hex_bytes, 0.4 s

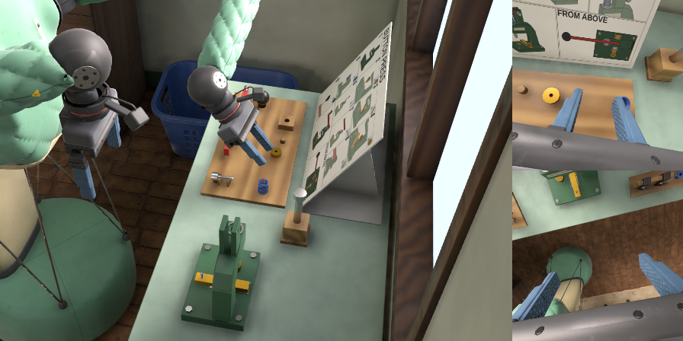R -232 750 731, 0 100 0, -19 0 -98, 110. L 46 1038 1059, 62 76 -22, -33 -1 -94, 42. Base. Camera 1122, 2 72 69, 100 -3 0

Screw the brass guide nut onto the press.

7FD7FA7FC8008008000007B54E78557C98348329E0800800800
